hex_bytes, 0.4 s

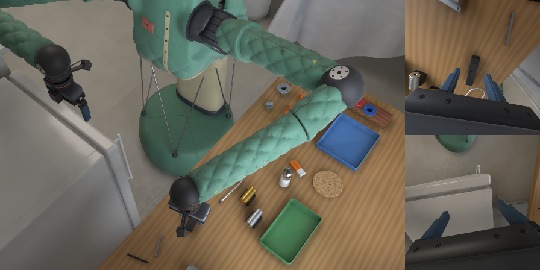R -392 1051 778, 0 100 0, 81 0 -58, 110. L -27 1214 492, 5 99 10, -90 0 43, 55. Camera 2092, 0 84 54, 100 0 0

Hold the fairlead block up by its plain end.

8068067FD8008007FF00083A81894E80E7F27F6800
